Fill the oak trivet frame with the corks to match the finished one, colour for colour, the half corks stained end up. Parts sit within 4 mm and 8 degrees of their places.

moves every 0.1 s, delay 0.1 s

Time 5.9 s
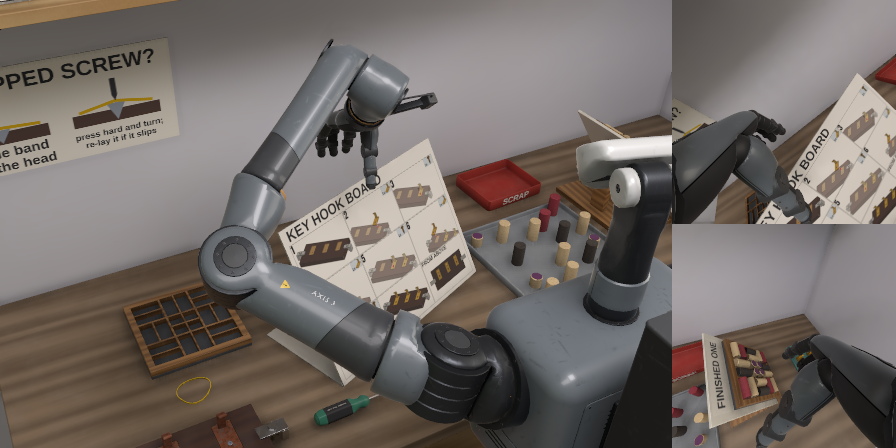C537 R692686598455589490530525592071t517487622i529605624m506544576r487540568e692682503 L509677526500600500544500410096t517513622i529394623m506393625r482393621e470661437

Lm500547486r503537497
Li500501500m500554466r505562472
Lm500540455r504553453
Lm500517466r501525453
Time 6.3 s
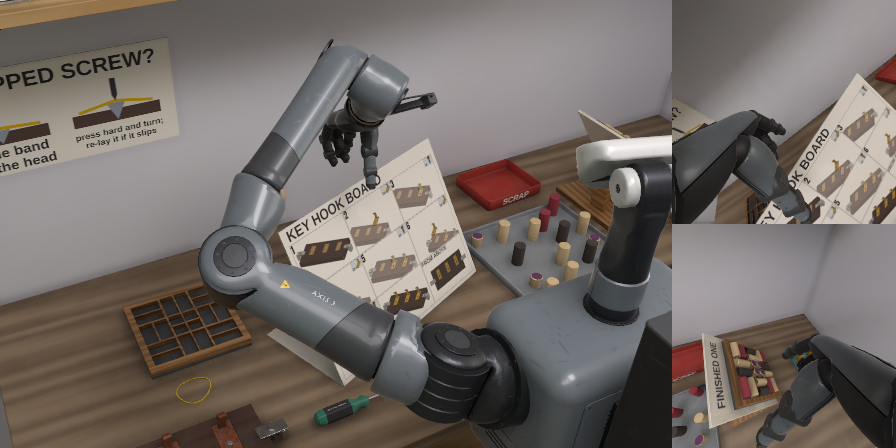C537 R692686598455589490530525592071t517487622i529605624m506544575r487540567e692682503 L509677526500600500544500410075t517513622i529395624m506447600r487448605e470661437

Lm500505484
Lm500501495
Lr500500497
R498497499501499499500t500505502i499490502 L500503496498500497500t500495502i499510502
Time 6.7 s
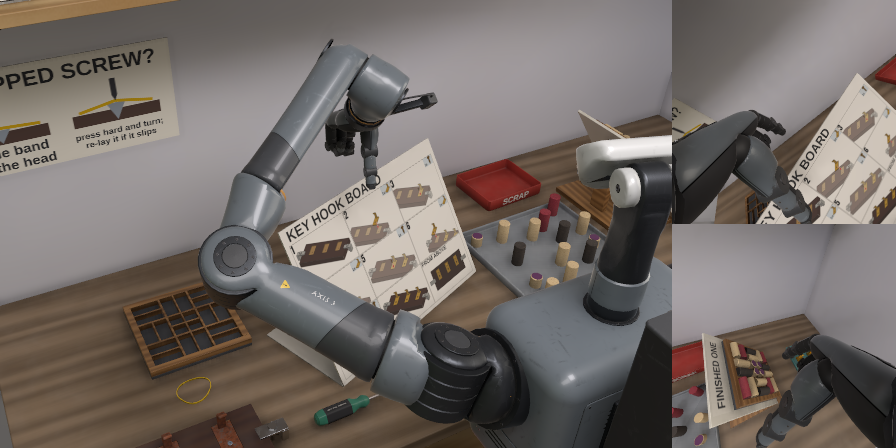C537 R692686598455589490530525592071t517487622i529605624m506544575r487540567e692682503 L509677526500600500544500410071t517513622i529395624m506456575r487460568e470661437

R494492497502497498500t500511502i498484502 L501509489496499493500t500489502i498516502
R488486494503496496500t500511502i499485501 L502515479492497486500i499515501
R482480490504494493500t500510500i499490499e506495492 L503520469488496479500t500490500i499510499
R478476488505493491500t500510500i499490500 L506521461485495474500t500490500i500503500
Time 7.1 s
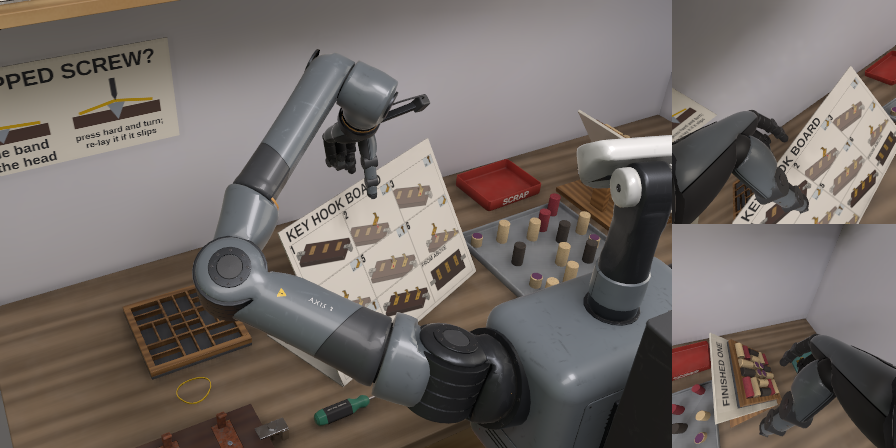C537 R688680596461592492526520595050t517499624i527587625m506544575r487540567e693681501 L511683517520597489545481413050t517501624i527413625m506456575r487460567e467665432

R475476486505492491500t500510500i499488500 L509518456483493469500
R474478486505492491500t500511500i499488500 L512511454481491467500t500497500i500506500m500500499r500500499
R474479486506492490500t500510500i500493500 L514503456480490466500i500502500r500499500
R473481486506492489500t500508500i500495500 L514494460480489466500i500499500
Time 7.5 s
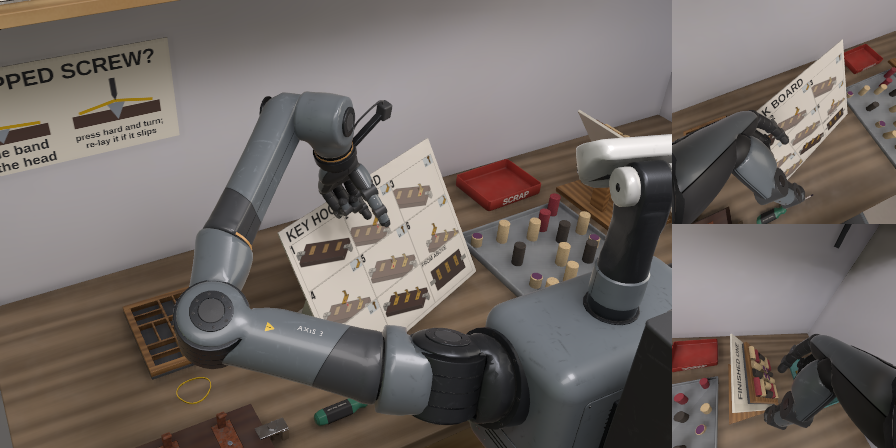C537 R677671590476597496516508598030t517512624i526574625m506544575r487540567e695680498 L518687498564572472537440429042t517494624i527417625m506456575r487460566e464672417

R472484487506493489500t500508500i500497500 L514486465480487466500t500494500i500503500r500500499
R471486489506494490500t500503500i500499500 L513480471479486467500t500499500i500501500r500501500e500502467
R469489490506494490500t500502499i500494499m500500499r500500499 L511476476478485467500e503496468
R468492492506493489500t500501500i500499500r500499500 L509471484477484468500t500496500i500504500m500500499r500500499
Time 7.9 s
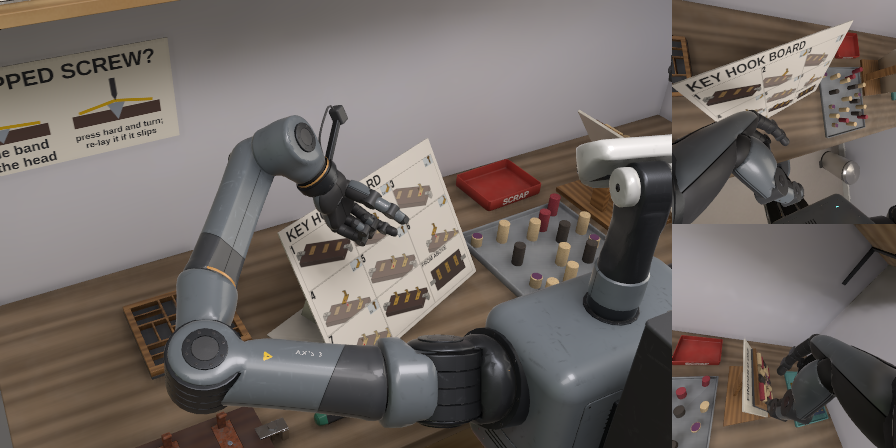C537 R665665585492600504507497600022t517519624i526570625m506544575r487540567e695678498 L525678485594524475511411457039t517492624i527417625m506456574r487460567e464673403

R467495494507494490500t500502500i500498500r500499500 L507468490477484468500t500502500i500500499m500500501r500499500
R465498497508494491500t500506499i500496499m500500499r500500499 L505467497475483468500t500497500i500503500m500501500
R464501501509493491500t500501500i500501500m500500501r500501500 L502466504472483468500t499500500i500497500m500500501r500500501
R463505504509493492500t499501500m500500501 L501467510470483468500
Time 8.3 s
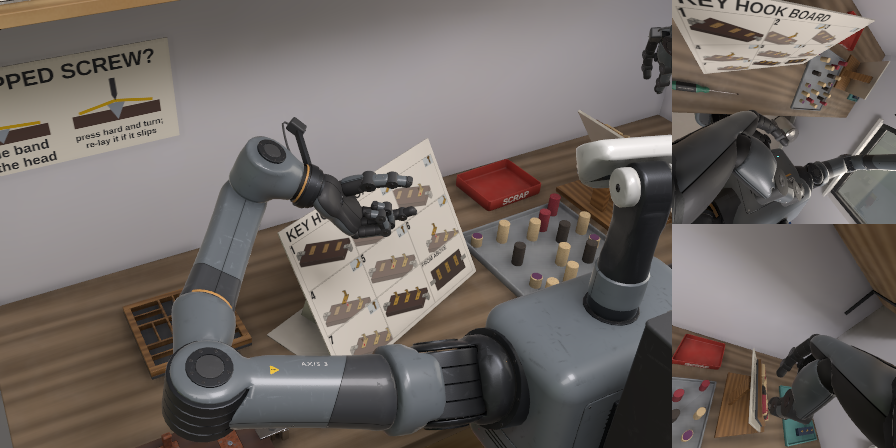C537 R652663584505599514498486599017t517522623i525566624m506544574r487540566e695676497 L527664484598479497479403485037t517491624i527419625m506456575r487459566e465671395

R462509507508493493500r500500501e499485497 L500468516468484469500t500501500
R462512510507492494500t500501500 L499470521467486469500e503494493
R464515512506490495500i500501500 L498472525466488469500e501497498
R467519512505490496500 L498474528465490469500
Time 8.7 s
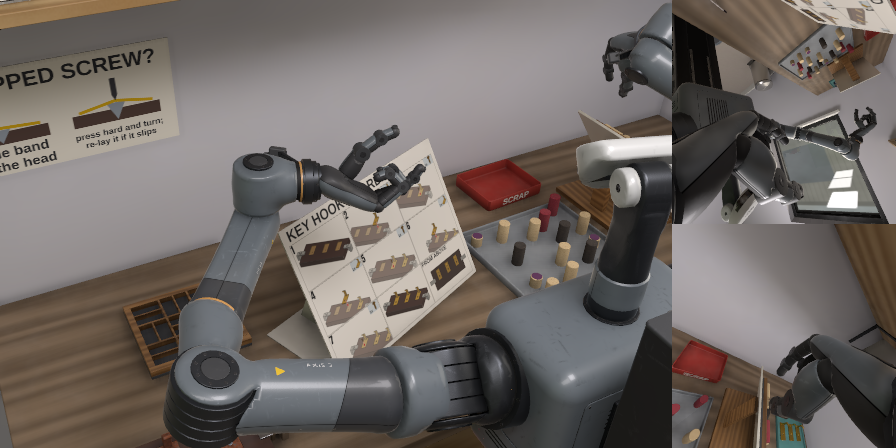C537 R634668588514595527482475595018t517522624i526570625m506544575r487540567e694668497 L526647494572444541432429521038t517491624i527417625m506456575r487460567e467668390

R469523513503489496500 L499475530464492469500
R470527512501488496500 L497475532464493469500
R472530510499488496500 L494475534465494468500
R477532508497488496500 L489476535466495467500
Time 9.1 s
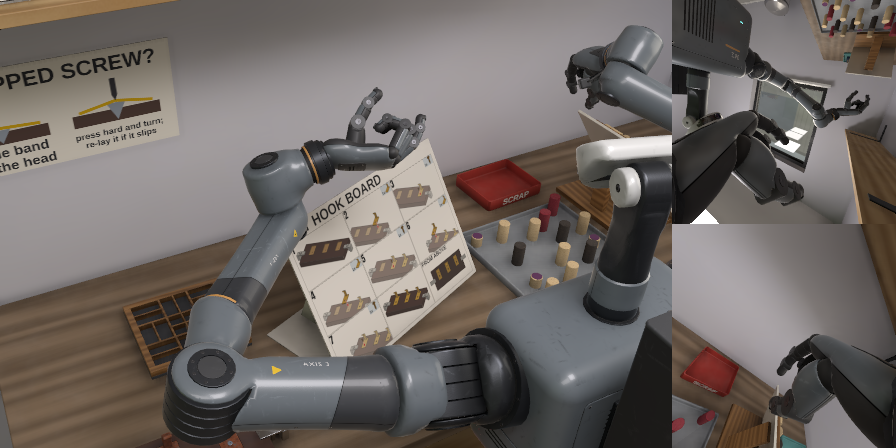C537 R621680593515594532465475590019t517522624i526570625m506544575r487540567e690676504 L523637509539449577408484536039t517491624i527417625m506456575r487460567e465671395

R481534506496487497500 L484478537466495466500e496505516
R484535504494487497500 L478483539467494466500
R488536502493488497500 L472489539467494467500
R490535500493488498500 L467498539467494468500
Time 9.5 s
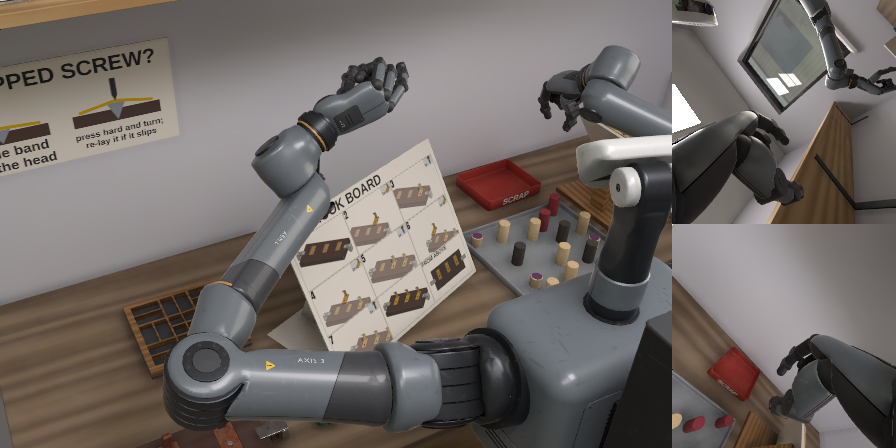C537 R614695594515595527447485583019t517522624i526570625m506544575r487540567e687682508 L513631526514480597414546522039t517491624i527417625m506456575r487460567e464674402

R492535497493488499500 L465507537468494469500
R494534495492488499500 L467516532468494471500
R496534494492488500500 L469525528467496473500e498525521
R497534493492488501500 L472532522467498475500e499511515
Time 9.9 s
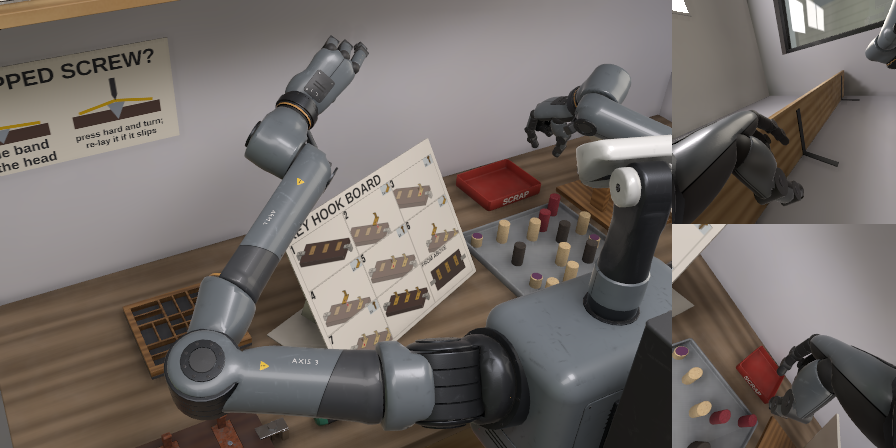C537 R611710592512598518432495573019t517522624i526570625m506544575r487540567e687686508 L499639540507524597443581484039t517491624i527417625m506456575r487460567e463682411

R498532491492489501500e502505498 L478535516467501477500e500501510
R499531489492489502500 L486537508467504479500
R500530488492489503500 L495538500467508479500
R499528488492489504500 L502535492469511480500
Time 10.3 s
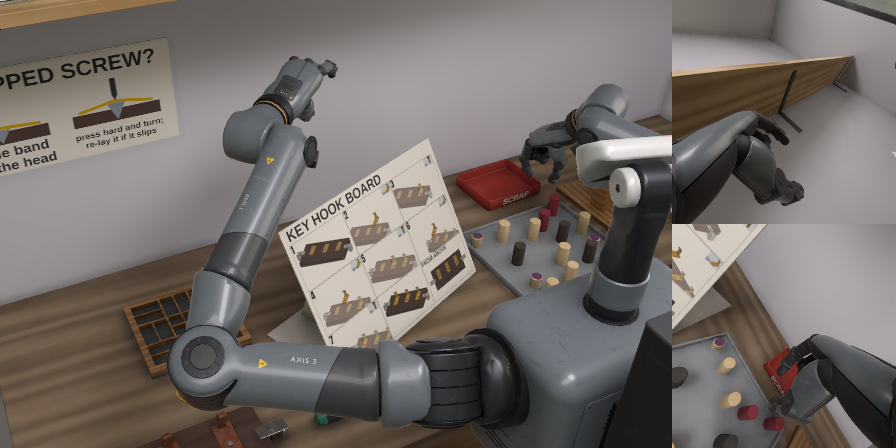C537 R610724587507599508421501561019t517522624i526570625m506544575r487540567e689689506 L493657543527561574469578446039t517491624i527417625m506456575r487460567e463684416

R499524489494490505500 L508526486473513483500
R500519491495493505500 L510518485479513487500
R501514493496495503500 L510510486486511491500
R500508496498497502500 L507505490492507494500
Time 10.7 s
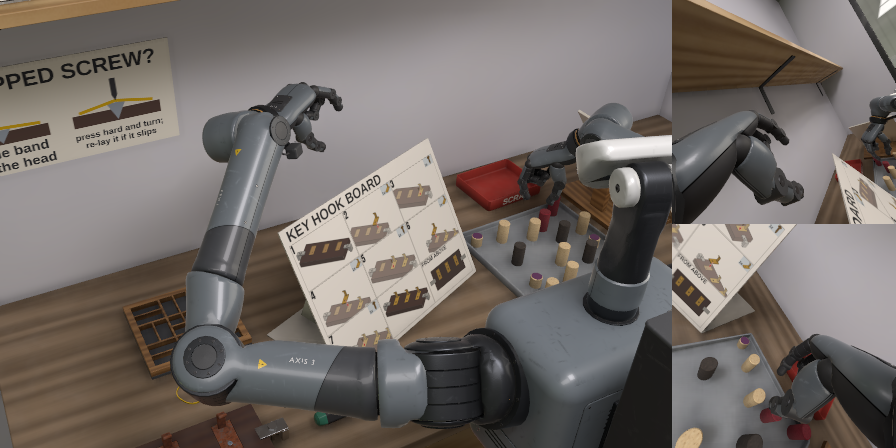C537 R610733583501600501414500551019t517522624i526570625m506544575r487540567e690692505 L498666537553572545472565429039t517491624i527417625m506456575r487460567e463687419

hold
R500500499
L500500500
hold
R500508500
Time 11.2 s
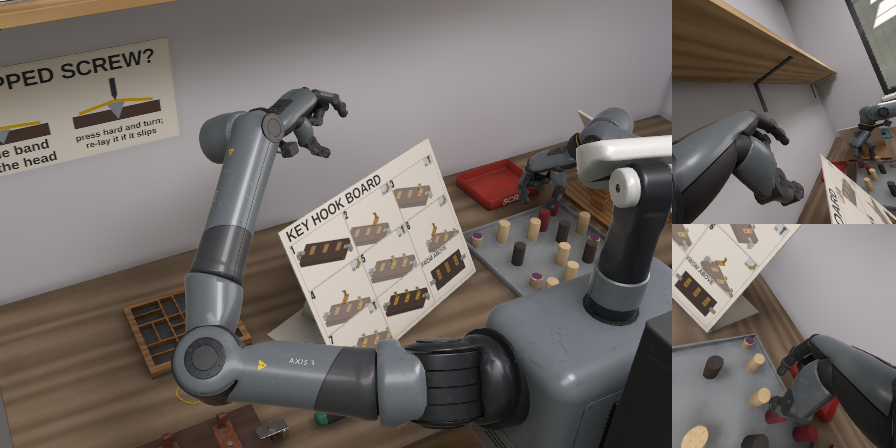C537 R610734583500600500414500550019t517522624i526570625m506544575r487540567e690693504 L499666535556572542472563428039t517491624i527417625m506456575r487460567e463687419

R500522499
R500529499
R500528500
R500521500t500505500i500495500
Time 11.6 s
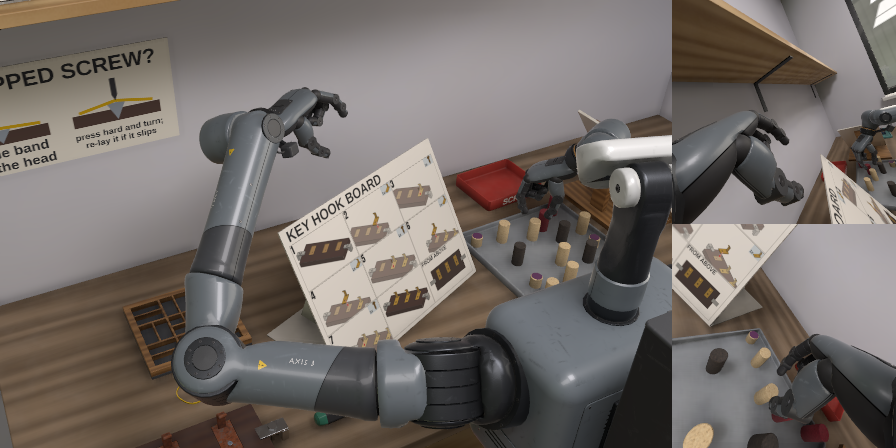C537 R610743582500600500414500550019t517522624i526570625m506544575r487540567e690697504 L499666535556572542472563428039t517491624i527417625m506456575r487460567e463687419

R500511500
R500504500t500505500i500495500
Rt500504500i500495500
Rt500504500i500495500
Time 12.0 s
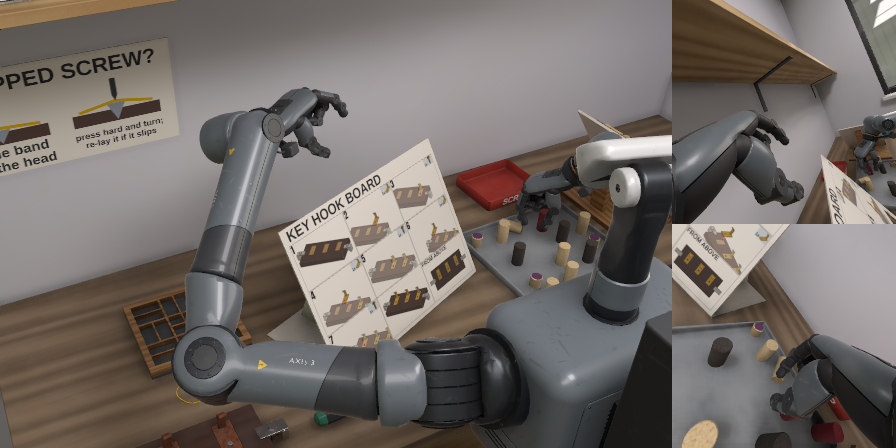C537 R610747583500600500414500550011t517527624i525566625m506544575r487540567e690698504 L499666535556572542472563428039t517491624i527417625m506456575r487460567e463687419

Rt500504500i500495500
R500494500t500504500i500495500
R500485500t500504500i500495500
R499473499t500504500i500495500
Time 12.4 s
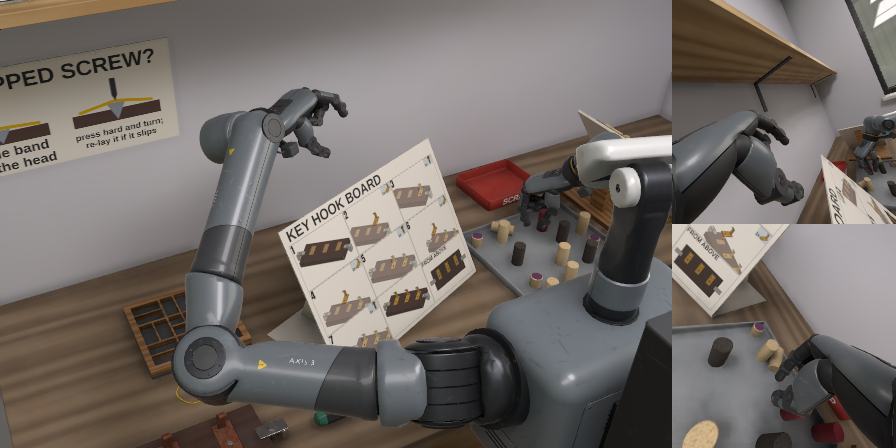C537 R610746583500600500414500551003t517532624i525559625m506544575r487540567e690697504 L499666535556572542472563428039t517491624i527417625m506456575r487460567e463687419

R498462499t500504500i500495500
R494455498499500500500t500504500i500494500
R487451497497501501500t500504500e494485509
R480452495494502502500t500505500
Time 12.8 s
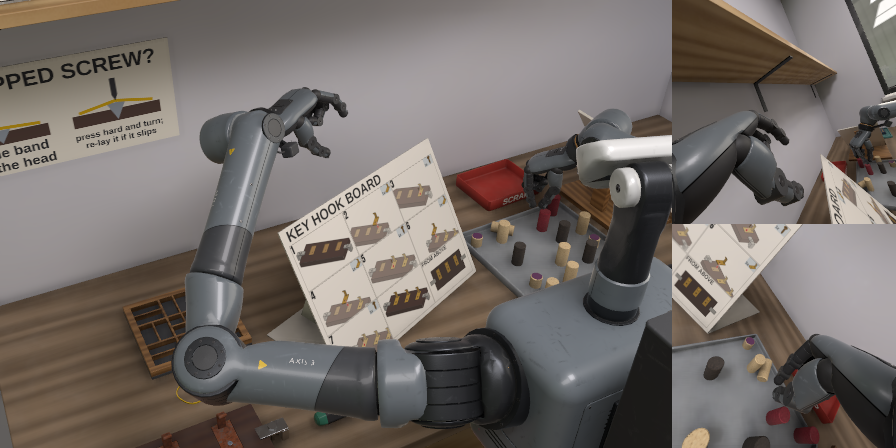C537 R609731582500600500414500551000t517537624i524554626m506544575r487540567e690693505 L499666535556572542472563428039t517491624i527417625m506456575r487460567e463687419

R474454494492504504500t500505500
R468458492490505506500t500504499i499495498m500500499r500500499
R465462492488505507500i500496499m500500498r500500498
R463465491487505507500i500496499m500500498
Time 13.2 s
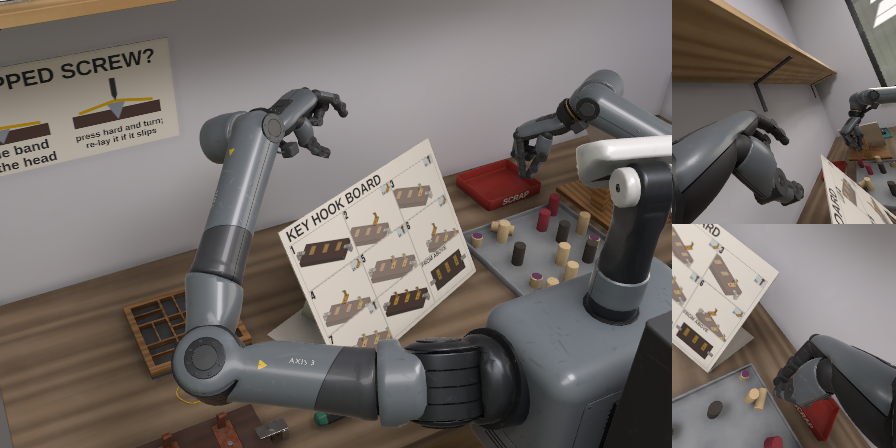C537 R598711579494599489417501555000t517540624i524551625m506544575r487540567e683689512 L499666535556572542472563428039t517491624i527417625m506456575r487460567e463687419

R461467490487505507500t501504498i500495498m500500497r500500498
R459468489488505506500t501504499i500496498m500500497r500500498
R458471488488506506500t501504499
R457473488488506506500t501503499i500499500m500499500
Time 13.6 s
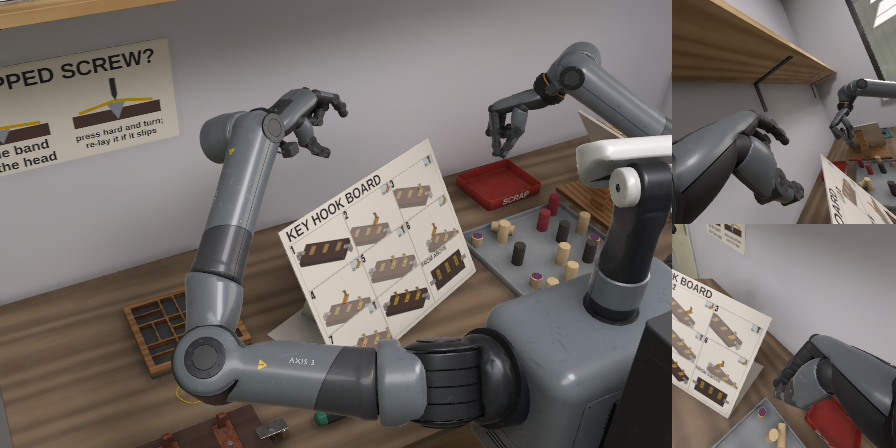C537 R578695573482593469421505561000t516538624i524548624m506544571r487540564e667688523 L499666535555572542472563428039t517491624i527417625m506456575r487460567e463687419

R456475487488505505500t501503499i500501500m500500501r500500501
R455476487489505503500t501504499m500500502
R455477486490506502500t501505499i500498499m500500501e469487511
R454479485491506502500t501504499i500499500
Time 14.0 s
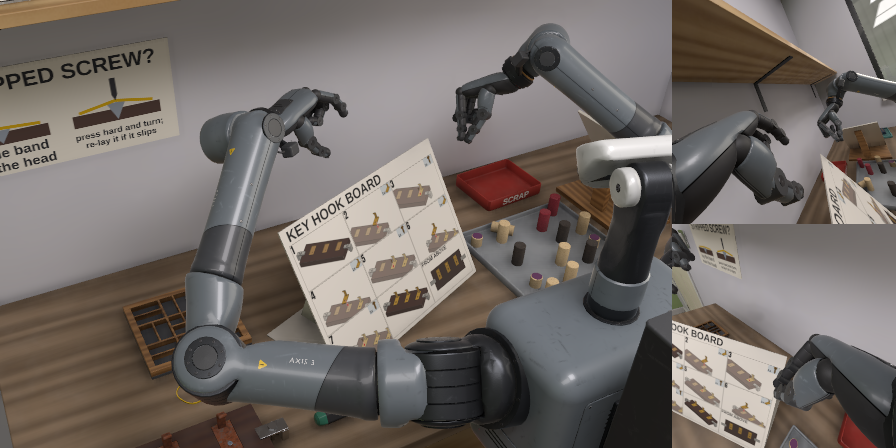C537 R561685568475586456425511565000t516538624i524549624m506544572r487540564e656686527 L499666535555572542472563428039t517491624i527417625m506456575r487460567e463687419

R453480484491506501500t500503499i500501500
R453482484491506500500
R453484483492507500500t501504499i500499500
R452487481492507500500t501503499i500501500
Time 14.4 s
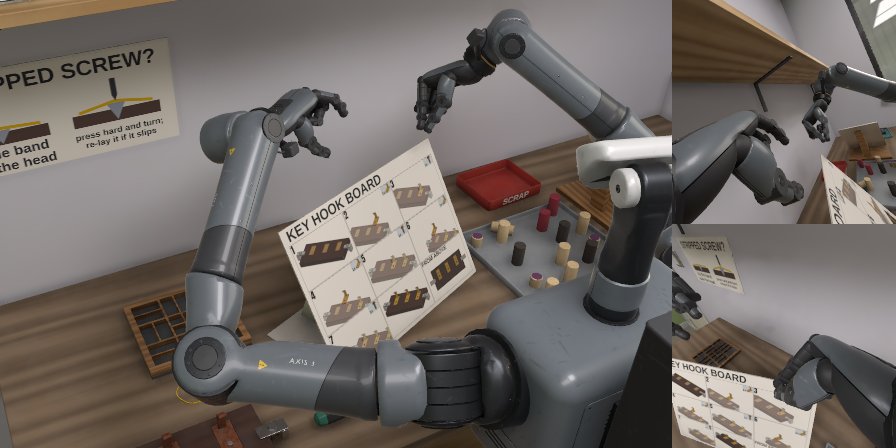C537 R538675560469578446432522570000t515538624i524549624m506544572r487540564e637679531 L499666535555572542472563428039t517491624i527417625m506456575r487460567e463687420

R452490480492507501500t501504499i500499500
R456494480492506502500t501504499i500497499m500500499r500500499
R461499480492505503500t501504499m500500498r500501498
R470503483493504503500m500500497
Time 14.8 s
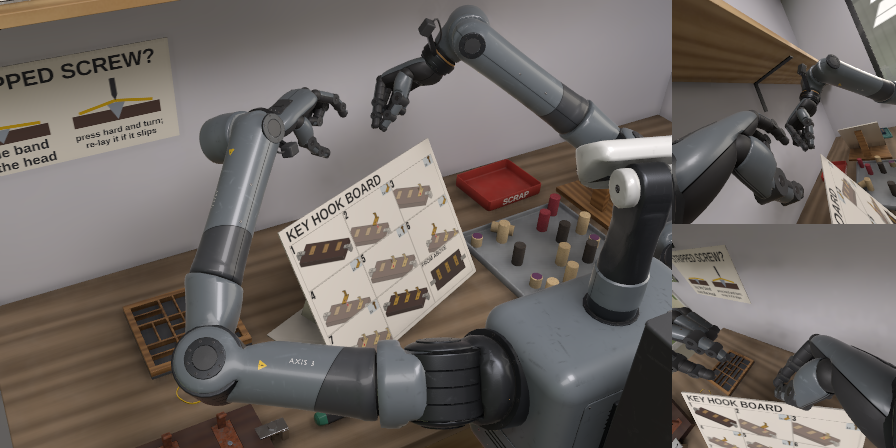C537 R518671550463570440438530573000t516540623i524551625m506544572r487540564e623677530 L499666535556572542472563428039t517491624i527417625m506456575r487460567e463687419

R481507486496503501500r500500498
R490506490r500500499
Rr500500499e502499500
R500501499
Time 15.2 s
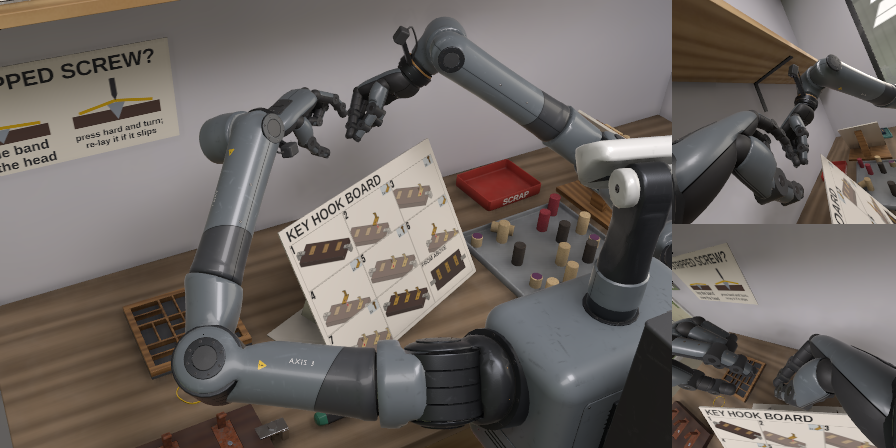C537 R510673545460567437441533573000t516540623i524551625m506544569r487541562e621678530 L499666535556572542472563428039t517491624i527417625m506456575r487460567e463687419

hold
hold
hold
R506495506501499500500t501503499i500497499
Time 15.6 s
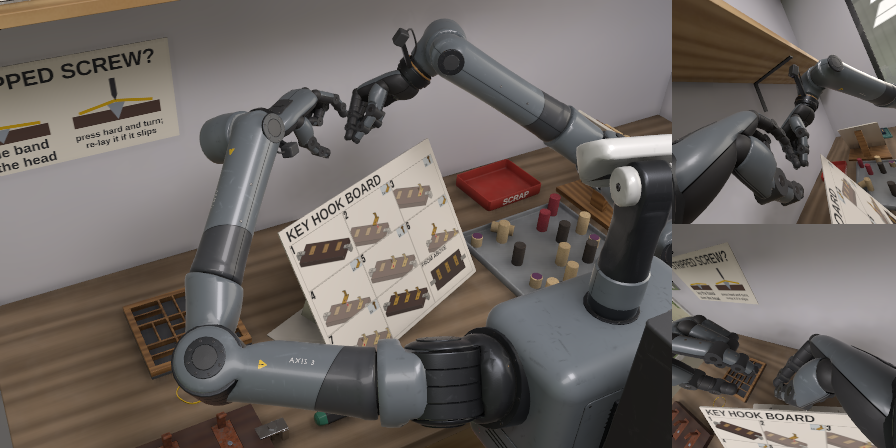C537 R510674545460567437441533573000t516540623i524551625m506544569r487541561e621678530 L499666535556572542472563428039t517491624i527417625m506456575r487460567e463687419

R514492513502498500500t500498500i500503500m500500501r500500501
R526493518506496499500t500488500i501513501m500500504r500499503
R536498519510492498500t501482500i502521501m500500505r500499505
R544504516512490497500i502517500
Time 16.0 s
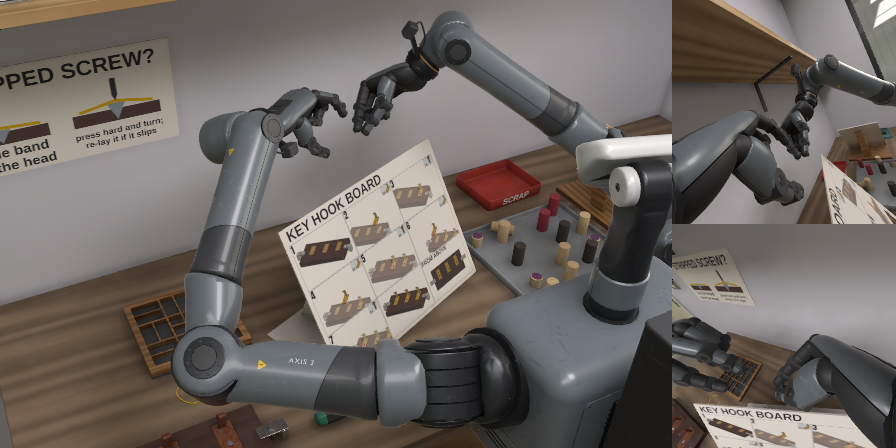C537 R518671551463571440437529573001t516533623i524558626m506543572r487540564e626677531 L498666535556572542472563428039t517491624i527417625m506456575r487460567e463687419

R549510512512490497500
R550514509512489497500i500502499
R550516508513489497500
R548519508513490497500t500501500e541507496
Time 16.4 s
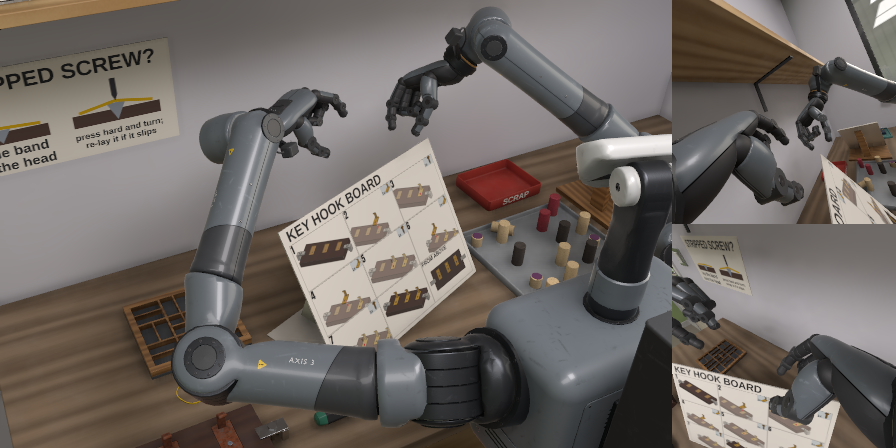C537 R537676556473581448429519567019t517522623i526571625m506543574r487540566e638680531 L499666535556572542472563428039t517491624i527417625m506456575r487460567e463687419

R547521509512490496500t500501500
R545524511512489496500
R543526513512489497500
R541530515512490497500
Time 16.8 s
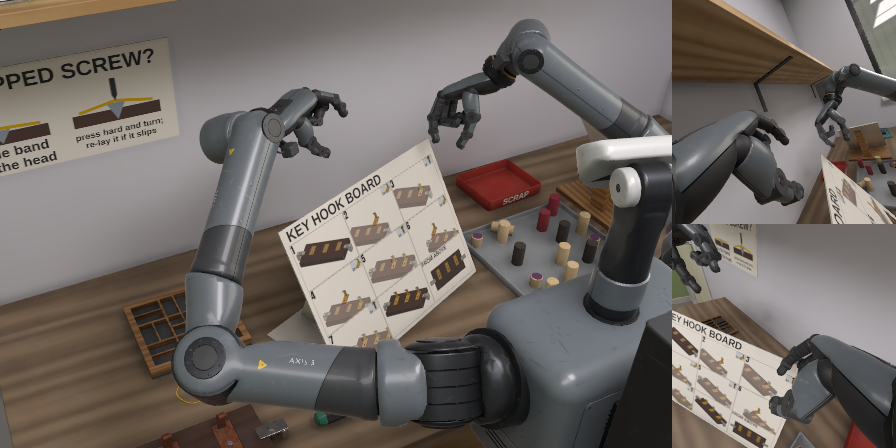C537 R560687562485592464419509557018t517523623i526571625m506543574r487540566e659685527 L499666535556572542472563428039t517491624i527417625m506456575r487460567e463687419

R538532517512490497500
R535534519512490497500
R533536520512490496500
R530539519512491497500
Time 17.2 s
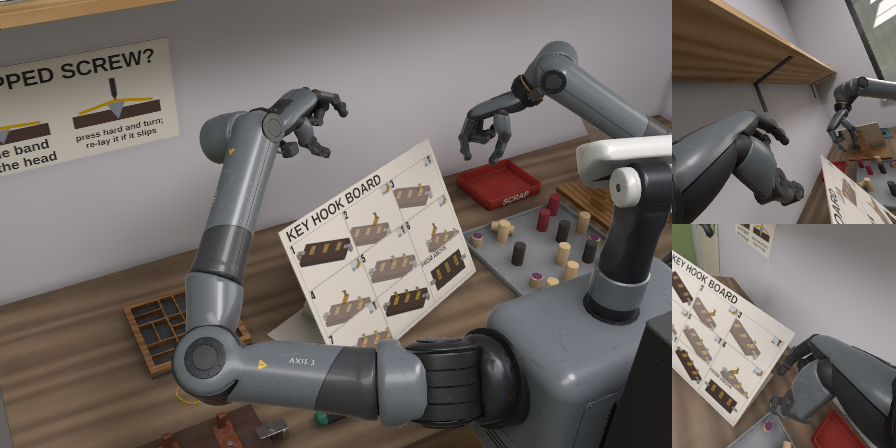C537 R576701570493598480411503546018t517523623i526571625m506543574r487540566e670690521 L499666535556572542472563428039t517491624i527417625m506456575r487460567e463687419

R527541518511491497500
R525544515510492497500
R522546512509493498500e515510488
R516544508506495499500e513508489
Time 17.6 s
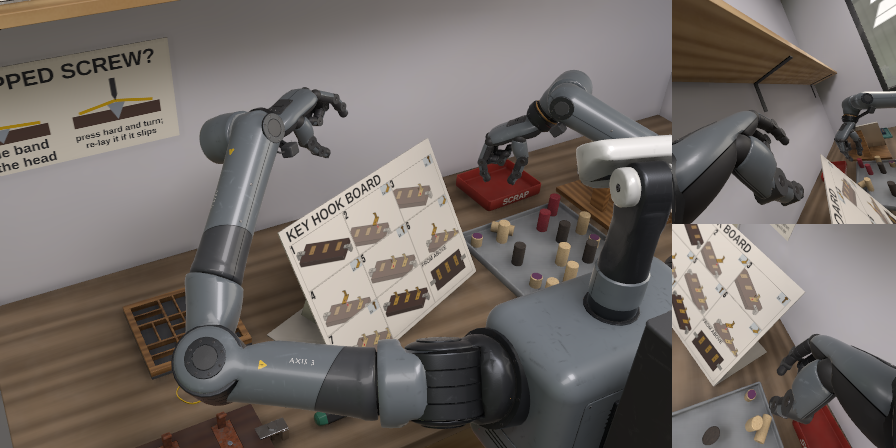C537 R588720578499600496406500534018t517523623i526571625m506543574r487540566e677695516 L499666535556572542472563428039t517491624i527417625m506456575r487460567e463687419

R511540504503498499500e508509492
R507531502
R503521500
R500511500
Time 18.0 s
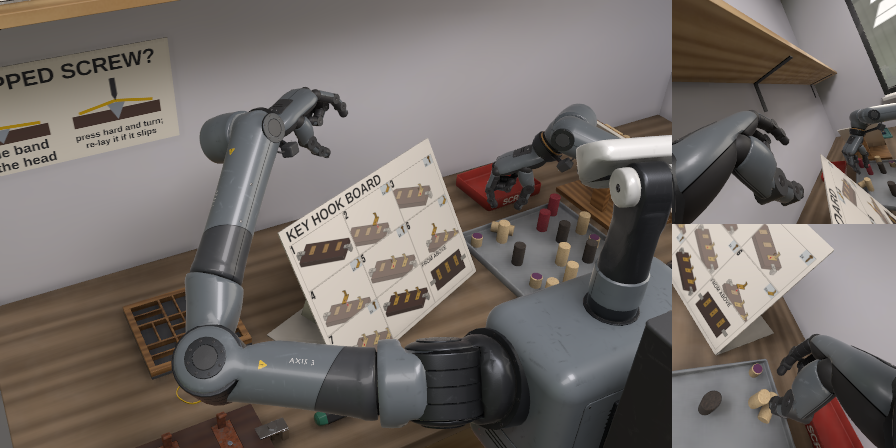C537 R592734580500600500405500531018t517523623i526571625m506543574r487540566e680698513 L499666535556572542472563428039t517491624i527417625m506456575r487460567e463687419

hold
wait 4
R500499500
hold
hold
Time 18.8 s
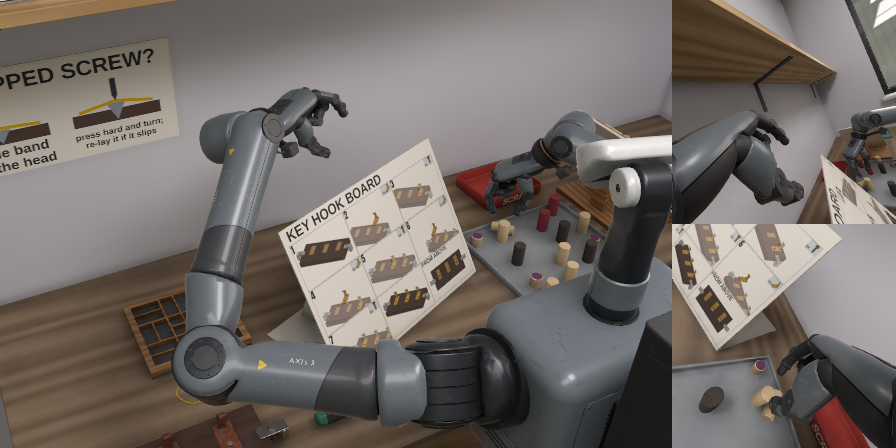C537 R592737580500600500405500531018t517523623i526571625m506543574r487540566e680699513 L499666535556572542472563428039t517491624i527417625m506456575r487460567e463687419

hold
R500511500
R500521500
R501523500
R501519500
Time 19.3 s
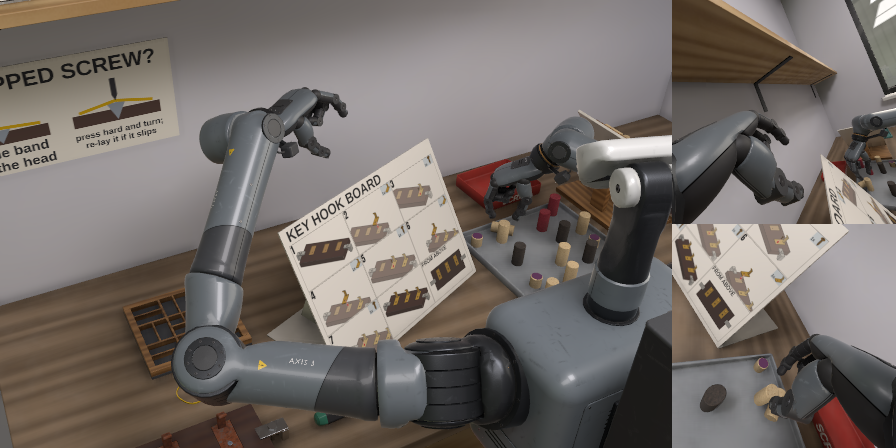C537 R592742580500600500405500531018t517523623i526571625m506543574r487540566e679701513 L499666535556572542472563428039t517491624i527417625m506456575r487460567e463687419

R500512500
R500506500
hold
hold
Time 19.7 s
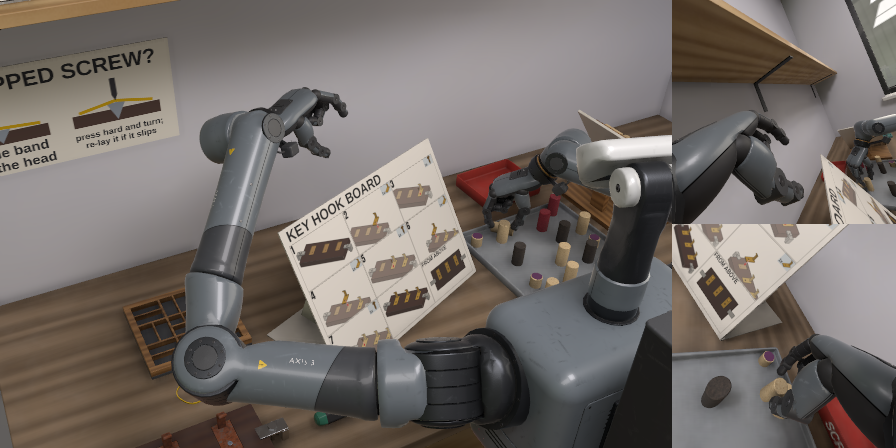C537 R592747580500600500405500532018t517523623i526571625m506543574r487540566e679703512 L499666535556572542472563428039t517491624i527417625m506456575r487460567e463687419

hold
Rt500504500i500496500
hold
R501500499t500504500i500496500
Rt500503500i500496500
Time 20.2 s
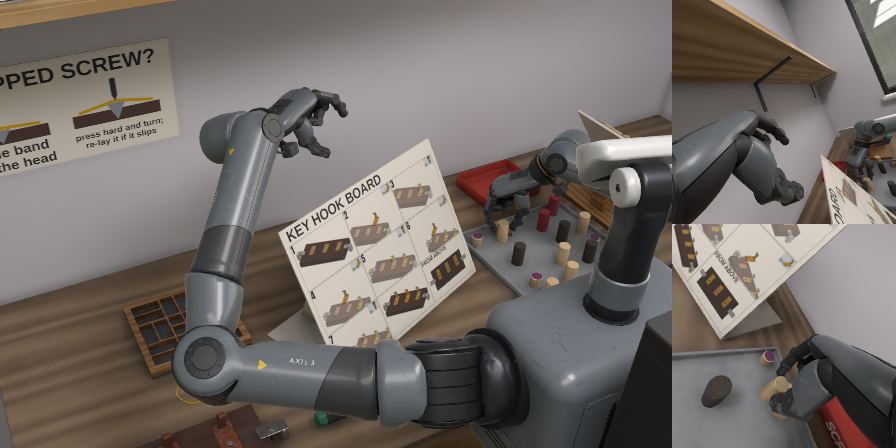C537 R593747580500600500405500531012t517526623i525567625m506543574r487540566e679703512 L499666535556572542472563428039t517491624i527417625m506456575r487460567e463687419

Rt500503500i500496500
Rt500503500i500495500
Rt500501500i500498500
Rt501505499i500495498m500500499r500500498
